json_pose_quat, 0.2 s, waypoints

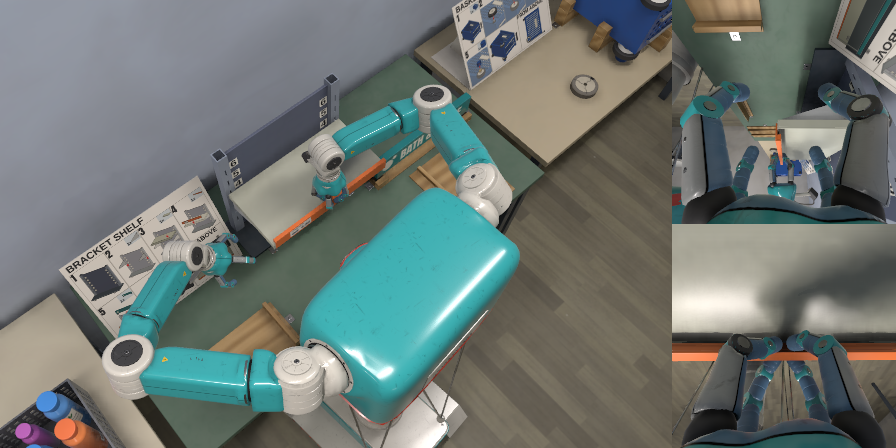R 382 -169 254, -6 -2 -100, -77 -64 5, 12, tips 0 -12 121, 13 0 122, 0 13 122, -13 0 122. L 426 135 281, -5 -50 -87, 77 53 -35, 89, tips 0 51 123, 51 0 123, 0 -51 123, -51 0 123. Base. Camera -205 453 1788, 31 -34 -89, -73 -69 1
{"right": {"position": [0.382, -0.169, 0.254], "rotation": [0.019, 0.904, -0.427, -0.023], "gripper": 0.012, "thumb": [0.000, -0.012, 0.121], "index": [0.013, 0.000, 0.122], "middle": [0.000, 0.013, 0.122], "ring": [-0.013, 0.000, 0.122]}, "left": {"position": [0.426, 0.135, 0.281], "rotation": [0.088, 0.419, 0.870, -0.243], "gripper": 0.089, "thumb": [0.000, 0.051, 0.123], "index": [0.051, 0.000, 0.123], "middle": [0.000, -0.051, 0.123], "ring": [-0.051, 0.000, 0.123]}, "base": [0.000, 0.000, 0.000]}

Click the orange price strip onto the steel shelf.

{"right": {"position": [0.380, -0.170, 0.243], "rotation": [0.018, 0.904, -0.427, -0.024], "gripper": 0.001, "thumb": [0.000, 0.014, 0.100], "index": [-0.025, 0.001, 0.083], "middle": [0.000, -0.026, 0.082], "ring": [0.026, 0.001, 0.082]}, "left": {"rotation": [0.091, 0.415, 0.871, -0.247], "gripper": 0.088, "thumb": [0.000, 0.052, 0.123], "middle": [0.000, -0.051, 0.124]}, "base": [0.001, 0.000, 0.000]}
